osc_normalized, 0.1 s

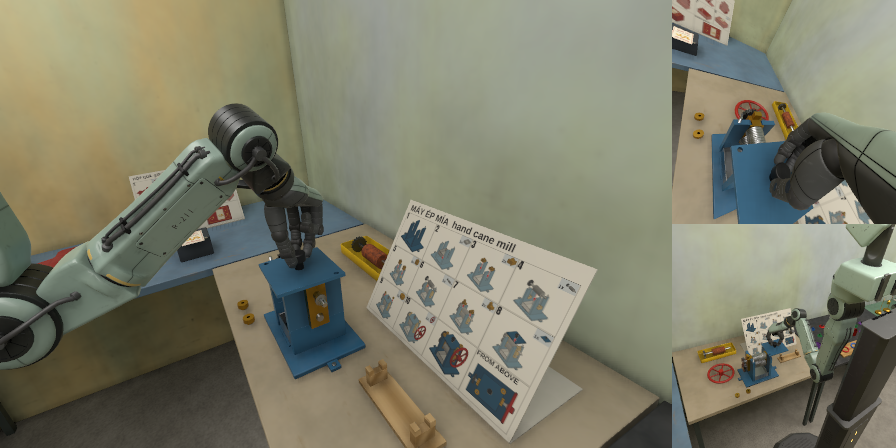R 485 22 267, 0 -1 -100, 79 62 -1, 20, tips 20 34 148, 30 73 150, 8 74 149, -13 51 67. Base. Camera 261 -510 553, 47 79 -38, 83 -54 -10

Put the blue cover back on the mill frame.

[0.062, 0.132, 0.001, 0.000, 0.000, 0.000, 0.91, 0.000, 0.000, 0.000, 0.000, 0.000, 0.000, 0.000, 0.000, 0.000, 0.000, 0.000, 0.000, 0.000, 0.000, 0.000]
